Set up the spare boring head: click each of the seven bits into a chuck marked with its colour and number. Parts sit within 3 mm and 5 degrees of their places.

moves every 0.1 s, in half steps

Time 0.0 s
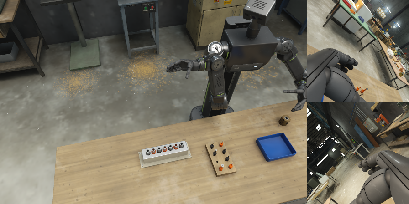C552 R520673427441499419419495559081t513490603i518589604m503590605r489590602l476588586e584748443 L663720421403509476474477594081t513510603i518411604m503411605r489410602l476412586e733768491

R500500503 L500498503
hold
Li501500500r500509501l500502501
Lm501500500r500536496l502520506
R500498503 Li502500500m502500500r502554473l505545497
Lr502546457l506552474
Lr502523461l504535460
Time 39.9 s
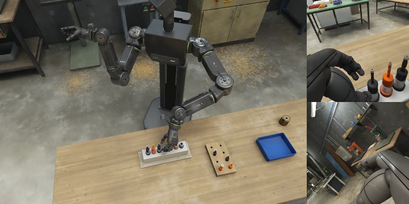C552 R373673505413499451451495587081t513490603i518589604m503590605r489590602l476588586e437748494 L505768384447584488480501598029t513482604i521440606m506440605r492465551l482466545e588721450

L619486478505472494500e554480519
L624496475506466491500r500501503
L624502472507462490500
L623506470507458490500l500500501
L620506470507456490500r500500501l500500501
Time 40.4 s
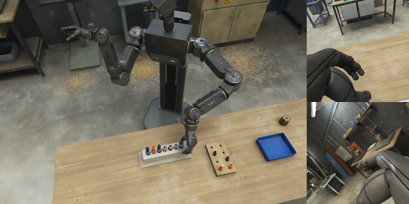C552 R373673505413499451451495587081t513490603i518589604m503590605r489590602l476588586e437748494 L531767378456588480457499590028t513481604i521440606m506440605r492467555l482467549e599718455

L618506471507456490500l500500501e516496508
L618506471509456488500e513492508
L617506472509458488500e509490506
L618508471507458490500
L620508470507458490500
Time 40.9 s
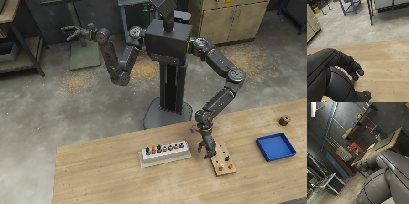C552 R373673505413499451451495587081t513490603i518589604m503590605r489590602l476588586e437748494 L557769371470592474430498572028t513481604i521440606m506440605r492467555l482467550e603717457

L620512470506462491500
L616516471506466491500
L599516475504474492500
L575516483502480493500
L544510492
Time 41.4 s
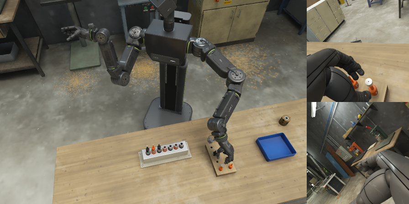C552 R373673505413499451451495587081t513490603i518589604m503590605r489590602l476588586e437748494 L581772365482594473416499554028t513481604i521440606m506440605r492467555l482467550e603719457

hold
hold
hold
L498498501500500500500
hold
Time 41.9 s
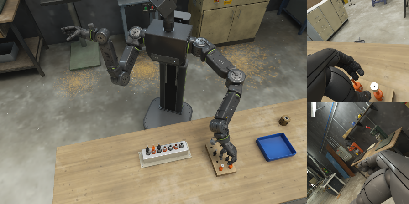C552 R373673505413499451451495587081t513490603i518589604m503590605r489590602l476588586e437748494 L583773364483595472414500552028t513481604i521440606m506440605r492467555l482467550e603719457

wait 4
L498496504
hold
hold
hold
L494520495
L489546488e468516484
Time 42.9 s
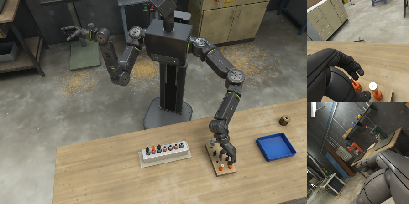C552 R373673506413499451451495587081t513490603i518589604m503590605r489590602l476588586e437748494 L583775363483595472415500552028t513481604i521440606m506440605r492467555l482467550e602719457

L485570484
L487580482t499498500i499504499m499503500
L490570490t499496500i499507499m499505500
L496554498
L500530503t500496500i500504500m500505500
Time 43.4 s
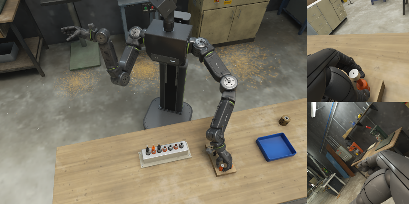C552 R373673505413499451451495587081t513490603i518589604m503590605r489590602l476588586e437748494 L581789360483595472415500552019t512477604i520446605m505445605r492467555l482467550e595726454

Lt500496500i500503500m500505500
Li500503500m500505500
Lt500496500i500504500m500505500
Lt500499500i500499500m500501500
Lt501493498i500501499m500502498
Lt501488496i499504498m500504497r500500498l500500498
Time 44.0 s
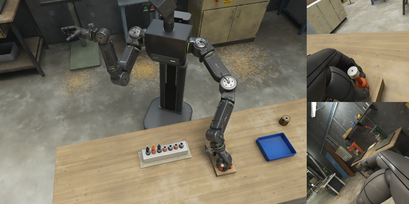C552 R373673505413499451451495587081t513490603i518589604m503590605r489590602l476588586e437748494 L581790360483595472415500552015t513476605i520448605m505448606r492467555l482467550e594727453

Lt501485495i499506498m500507497l501500498
L500490503r500500497
L500474503i499507498l501500498
L497452502r500500498
L494432505r500500498l500500498
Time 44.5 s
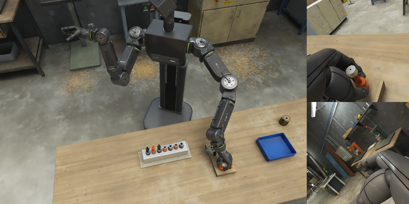C552 R373673505413499451451495587081t513490603i518589604m503590605r489590602l476588586e437748494 L581787360483595472414500552012t513473604i520449605m505448605r492467552l483467547e595725454

L474422512500504500500r500500498l500500498
L444422522500514500500e512462503
L413432531500524500500r500500498l500500498e508464501
L393446538500532500500e502472499
L384460542500536500500e494482495
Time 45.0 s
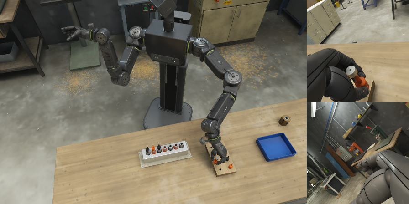C552 R373673505413499451451495587081t513490603i518589604m503590605r489590602l476588586e437748494 L568773364480595474421500561012t513473604i520449605m505448605r492467549l482467544e598718454

L380466543501540502500i499506498m500508496r500499499l500499499
L380470543501542502500
L381470542501546502500
L381470542500546500500
L381470542500546500500r500499499l500499499e472486486
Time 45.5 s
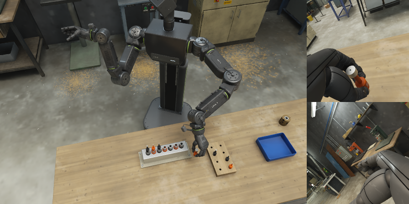C552 R373673505413499451451495587081t513490603i518589604m503590605r489590602l476588586e438748494 L542766373473595482444500583012t513474604i520449605m506449605r492466549l482466543e596716453

L381474542500544500500e465486484
L380476543501544502500e457488482
L381480542501540502500e451496482
L383490541501536502500r499499499e444498482
L398500537500530500500
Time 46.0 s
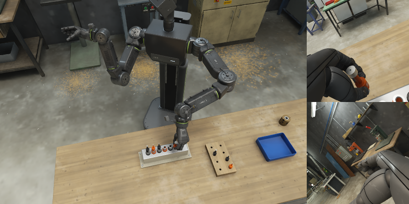C552 R373673505413499451451495587081t513490603i518589604m503590605r489590602l476588586e437748494 L516762381469595491471500596012t513474604i520449605m506449605r492465547l482465543e587714450

L422506529500522500500
L450508520
L476504511
L492502506
hold
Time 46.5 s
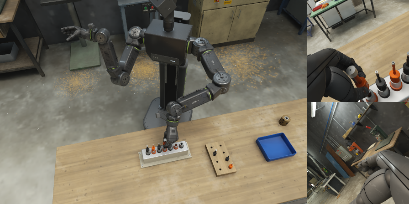C552 R373673505413499451451495587081t513490603i518589604m503590605r489590602l476588586e437748494 L505763385469595494481500598012t513474604i520449605m506449605r491464547l482465543e582715448

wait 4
L503498500
hold
hold
hold
L499502506498500494500
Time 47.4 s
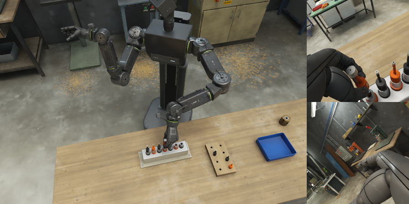C552 R373673505413499451451495587081t513490603i518589604m503590605r489590602l476588586e437748494 L506763385468595494481499598012t513474604i520449605m506449605r491464547l482465543e582715448

L498508507496500491500
L498514507496500491500
L501518504
L502520503
L501518502
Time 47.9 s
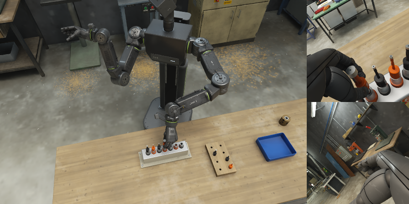C552 R373673505413499451451495587081t513490603i518589604m503590605r489590602l476588586e437748494 L505767385473596492481502598012t513474604i520449605m506449605r491464547l482465543e580716448

L501516502
L500514503t502487496r500499500
L500512503
hold
hold
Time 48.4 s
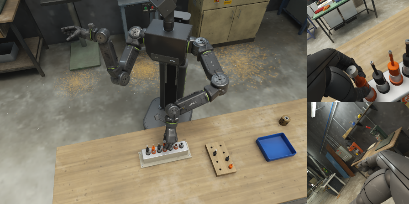C552 R373673506413499451451495587081t513490603i518589604m503590605r489590602l476588586e437748494 L505769385473596492481502598012t513474604i520449605m506449605r491464547l482465543e580717448

hold
hold
L502506503t501484495i499507498m499509496
L501514502t502478492i498510497m499512495
L501520502t502478491m499512494
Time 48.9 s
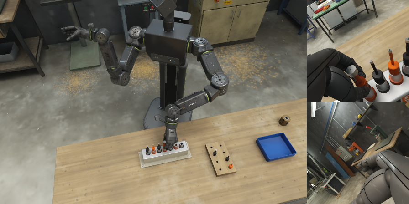C552 R373673506413499451451495587081t513490603i518589604m503590605r489590602l476588586e437748494 L505770385473596492481503598012t514473604i520449605m506449605r491464547l482465543e580718448

L500526503t502478491i498511496m499513494
L500528503
L500528503
hold
hold
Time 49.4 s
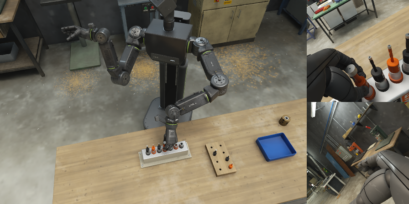C552 R373673506413499451451496587081t513490603i518589604m503590605r489590602l476588586e438748494 L505772385472596491481503598011t514473604i521449605m506448605r491464547l482465543e579719448

Lt501478491m498512495
hold
hold
hold
L501506502e493494498
L501496502t501484494i498508497m500510496
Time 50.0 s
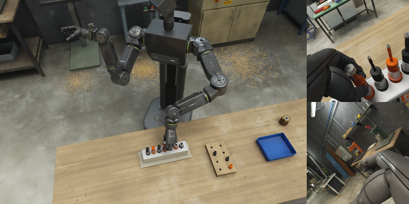C552 R373673506413499451451495587081t513490603i518589604m503590605r489590602l476588586e438748494 L505772386473596492481503598011t514472603i521450605m504448605r491464547l482465543e579719448

L501494502t500494498i499503499m500503499
L501494502t500501500i500499500m500499500
Lt500501500i500499500m500498500
Lt500501500i500498500m500498500
L504496505t500501500i500498500m500497500
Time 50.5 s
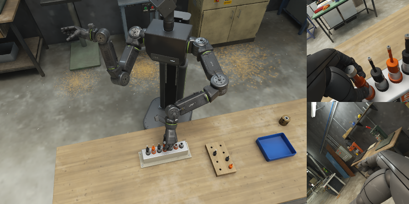C552 R373673505413499451451495587081t513490603i518589604m503590605r489590602l476588586e438748494 L505772385473596492481502598016t513475604i521447605m504446605r491464547l482465543e579718448

L511490504t500505500i500494500m500495500r500501501l500500501
L529478506t500506500i500494500m501495500r500500503
L552466506i499495500r500501504l500501503
L585468503498494504500m501498500r500503504l501502505
L613478500497488510500r500502505
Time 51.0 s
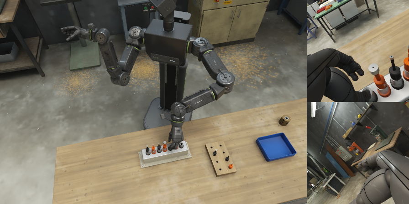C552 R373673505413499451451495587081t513490603i518589604m503590605r489590602l476588586e438748494 L515767386472596491479503598027t513480604i520441605m505441605r491466551l482467546e587716450

L630490497495482514500t499501501l500500503e601502541
L639500495495478516500r500499503l500500501e603500550
L639506495493476518500r500500502l500500501
L638506494492474519500
L638506494492472519500l500500501
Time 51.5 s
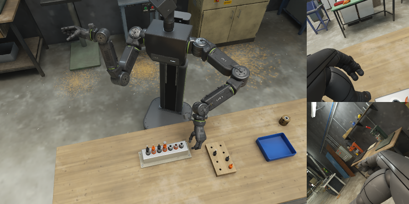C552 R373673505413499451451495587081t513490603i518589604m503590605r489590602l476588586e437748494 L545767384462591481462504593028t512481605i520441605m505441605r491466555l482467549e609717461

L638508494492472519500
L638508494492472519500
L636510495492472519500l501500501
L635510493492472519500
L635512493492472519500
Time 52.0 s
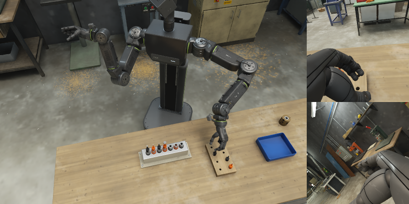C552 R373673505413499451451495587081t513490603i518589604m503590605r489590602l476588586e437748494 L574769382455583467444502583028t512481605i520441605m505441605r491467556l482467550e624719475

L635514493492474516500
L631516494494478515500
L609518495494484512500
L583516497496488508500
L547512500
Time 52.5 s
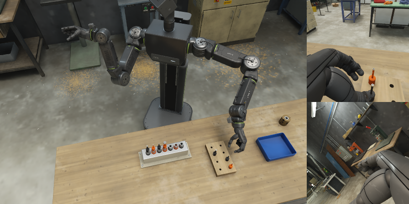C552 R373673505413499451451495587081t513490603i518589604m503590605r489590602l476588586e437748494 L598773380452577457433499574028t512481605i520441605m505441605r491466556l482467550e630719484

L523504500
hold
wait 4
L497498502
hold
L495498504
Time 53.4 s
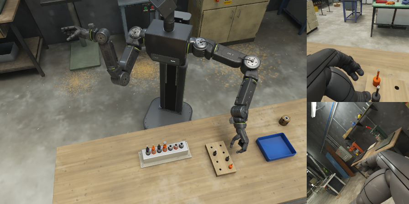C552 R373673505413499451451495587081t513490603i518589604m503590605r489590602l476588586e437748494 L599773380453577457432500574028t512481605i520441605m505441605r491466556l482467550e630719485

L497498502
hold
hold
L491510494
L480526487e483504470
L472546479
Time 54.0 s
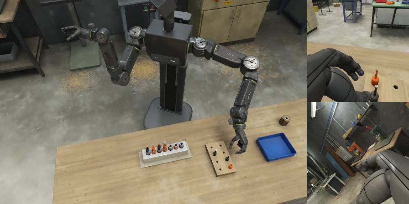C552 R373673505413499451451495587081t513490603i518589604m503590605r489590602l476588586e437748494 L598775379453577457432500574028t512481605i520441605m505441605r491466556l482467550e629719483

L465556474
L470562477
L478558484500498500500t500496500i500502500m501502500
L487548492t500494500i500504500m501504500
L493536500m500504500
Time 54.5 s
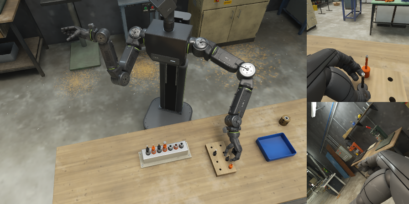C552 R373673505413499451451495587081t513490603i518589604m503590605r489590602l476588586e437748494 L593788374453577457432499574024t512479605i520442605m506442605r491466556l482467550e623723475

Lt500495500i500504500m500505500
L498508504t500495500i500504500m500505500
Lt500495500i500504500m500505500
Lt500500499i500504500m499500500
Lt500500499
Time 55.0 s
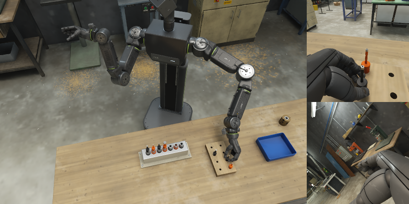C552 R373673505413499451451495587081t513490603i518589604m503590605r489590602l476588586e437748494 L593790374453577457432499573015t513475605i520447605m505447606r491466556l482467550e622725474

Lt500492498m500503499r500500499
Lt501486497i499503499m500506498r500500498l500500498
Lt501488498i499502499m500505499r500500497
L500490503t501488497i499504498m500506498
L498476501i499505498r500500498l501500498
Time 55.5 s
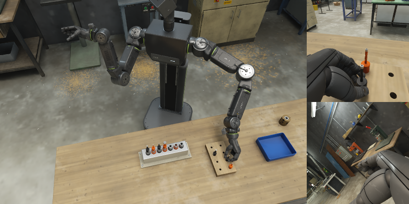C552 R373673505413499451451495587081t513490603i518589604m503590605r489590602l476588586e437748494 L593790374453577457432499573013t513473605i520447605m505447606r492467553l482467548e622725474

L497454500r500500498
L494432502r500500498l501500498
L475422506500504500500
L441422512500508500500m500507497r500500498l500500498
L408432517500516500500t501488496i499506498r500500498
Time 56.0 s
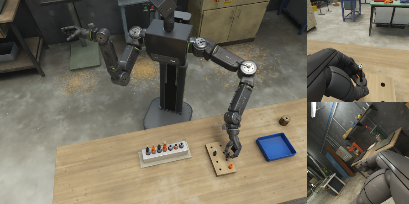C552 R373673505413499451451495587081t513490603i518589604m503590605r489590602l476588586e437748494 L589778375452577458433499574013t513473605i520447605m505447606r492467551l483467546e624721476

L387446520500520500500t501486495r500500498l500500498e488488484
L378458521500524500500t502485495i499507498m499508497r500499498e480486473
L374466522500528500500m499508496l500499499e476490471
L374468522500530500500l500499499
L372470523500532500500r500499499
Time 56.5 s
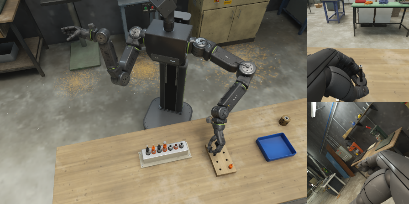C552 R373673505413499451451495587081t513490603i518589604m503590605r489590602l476588586e437748494 L563769379446577467447499585013t513472605i520447605m505447605r492466548l482466544e621719471

L374470522498530501500
L372470523498530501500
L374474522500530500500e454494459
L372474523500530500500e446490455
L374482522501528502500e441492454
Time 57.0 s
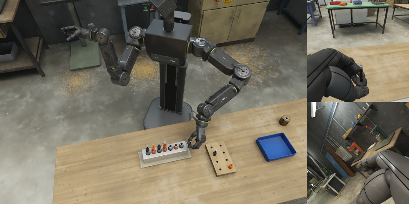C552 R373673505413499451451495587081t513490603i518589604m503590605r489590602l476588586e437748494 L536763383440577480467500595013t513472605i520447605m505448605r492465548l482466543e612718463

L378490521501524502500e438500457
L394500519500520500500e442506463
L418508517500514500500e450508470
L447508512t500485495r499499499l500499499e466506481
L473504508
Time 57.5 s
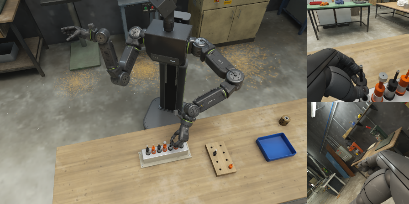C552 R373673505413499451451495587081t513490603i518589604m503590605r489590602l476588586e437748494 L515763387437577488480499598013t513472605i520447605m505448605r492465547l482466543e601718456

L491500504498502501500
hold
hold
L501498502500500500500
hold
hold
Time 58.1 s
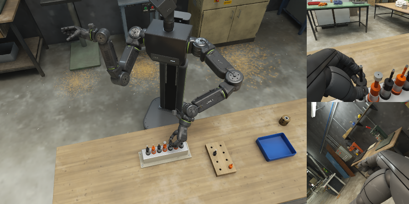C552 R373673505413499451451495587081t513490603i518589604m503590605r489590602l476588586e437748494 L513764387437577489481499598013t513472605i520447605m505447605r491465547l482465542e600719455

hold
hold
hold
L502498503
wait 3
L499502506499500496500
L499508506498500491500
L498514504
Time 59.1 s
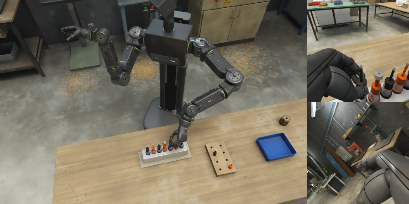C552 R373673505413499451451495587081t513490603i518589604m503590605r489590602l476588586e437748494 L514764387439578488481500598013t513472605i520447605m505447605r491465547l482465542e600719455

L498518504
L500518503
L500518503
L500516503
L500516503
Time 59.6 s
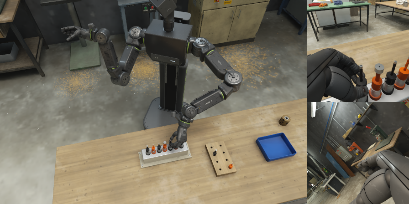C552 R373673505413499451451495587081t513490603i518589604m503590605r489590602l476588586e437748494 L514768387440579488481501598013t513472605i520447605m505447605r491465547l482465542e599720455

hold
L500510503502500499500
hold
L500502503
hold
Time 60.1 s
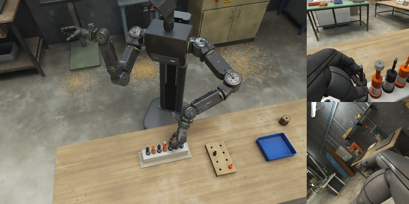C552 R373673505413499451451495587081t513490603i518589604m503590605r489590602l476588586e437748494 L513770387440579488481500598013t513472605i520447605m505448605r491465547l482465542e599721455

hold
L500506503t500479492i499510497m500511496r500499500
L498514501t501476490i498512496m500512495
L498520501
L497526502
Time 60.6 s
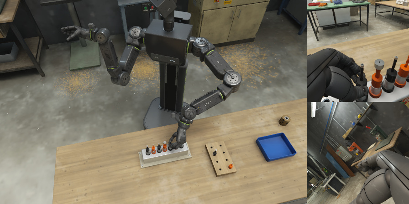C552 R373673506413499451451495587081t513490603i518589604m503590605r489590602l476588586e437748494 L513770387440579488481501598012t513472604i520448605m505448605r491464547l482465542e598722455

L498528501
L498526501
hold
hold
L496518501t502475489
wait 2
